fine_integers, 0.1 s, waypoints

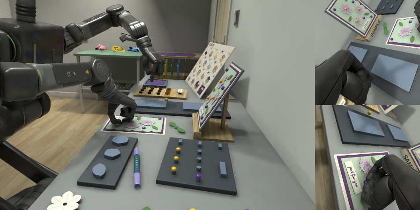R 436 -104 2, 0 0 -100, 67 74 0, 1, tips 17 35 106, 18 56 108, 7 45 63, -11 43 56, -22 42 51. L 503 138 113, 0 -1 -100, -82 57 0, 0, tips 21 -44 80, 18 -46 124, 7 -44 75, -10 -40 66, -22 -39 60. Base. Camera 644 -815 325, -11 94 -32, 99 13 3
43563,-10350,151,-11239,-29330,-49,106,1724,3457,10594,1850,5602,10831,655,4523,6257,-1050,4298,5577,-2206,4175,5074,50279,13750,11277,14520,-27854,87,0,2065,-4395,8042,1768,-4559,12371,668,-4363,7478,-992,-3990,6627,-2240,-3860,5966,0,0,0

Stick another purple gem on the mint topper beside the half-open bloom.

43541,-10355,12,-11434,-29281,78,25,1824,3957,10294,1950,5202,10630,656,4446,6297,-1072,4324,5542,-2129,4188,5132,50338,13781,11245,14475,-27924,155,0,2067,-4452,8053,1731,-4760,12435,669,-4365,7492,-940,-4032,6658,-2238,-3832,5952,17,93,4
